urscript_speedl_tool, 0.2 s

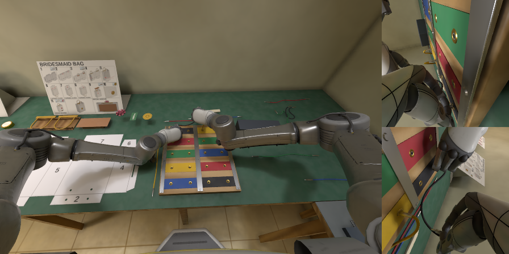R 60 525 552, 21 48 85, -97 0 24, 0, tips 19 45 123, 20 60 124, 7 48 68, -11 46 61. L -93 592 501, -14 48 87, -99 0 -16, 0, tips 18 -42 123, 20 -57 124, 7 -49 68, -11 -46 60. Base. Head -2 49. Camera 628, 0 75 66, 100 0 0

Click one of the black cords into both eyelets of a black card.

speedl(in_tool([0.000, 0.000, 0.000, 0.00, 0.00, 0.00]), a=5) # right
rq_move(254) # right
set_thumb([0.000, 0.000, 0.000]) # right
set_index([0.000, 0.000, 0.000]) # right
set_middle([0.000, 0.000, 0.000]) # right
set_ring([0.000, 0.000, 0.000]) # right
speedl(in_tool([-0.010, 0.000, -0.006, 0.00, 0.00, 0.00]), a=5) # left
rq_move(255) # left
set_thumb([-0.010, 0.105, 0.050]) # left
set_index([-0.018, -0.096, 0.066]) # left
set_middle([0.000, 0.000, 0.000]) # left
set_ring([0.000, 0.000, 0.000]) # left
set_base([0.000, 0.000, 0.00])
set_head([0.00, 0.00])
